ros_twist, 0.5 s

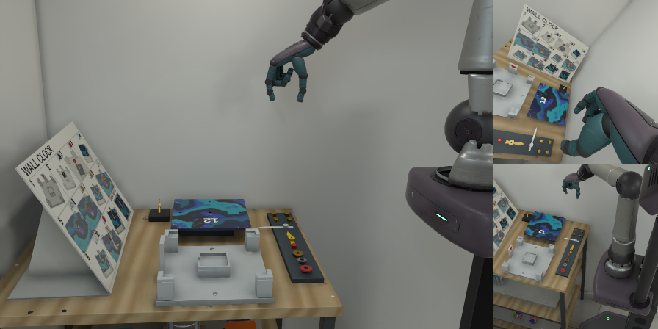R 379 -294 1204, -1 0 -100, 96 -29 -1, 36, tips 15 9 125, 15 76 126, 6 44 75, -10 40 67, -22 39 59. Base. Camera 599 790 1352, -12 -95 -28, -99 11 4

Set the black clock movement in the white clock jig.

twist: {linear: {x: 0.264, y: -0.087, z: -0.002}, angular: {x: 0.00, y: 0.00, z: -0.50}}
gripper: {position: 0.012}
thumb: {thumb_x: 0.000, thumb_y: 0.029, thumb_z: 0.000}
index: {index_x: 0.000, index_y: -0.017, index_z: 0.000}
middle: {middle_x: 0.000, middle_y: 0.000, middle_z: 0.000}
ring: {ring_x: 0.000, ring_y: 0.000, ring_z: 0.000}
little: {little_x: 0.000, little_y: 0.000, little_z: 0.000}
cmd_vel: {linear: {x: 0.000, y: 0.000}, angular: {z: 0.000}}
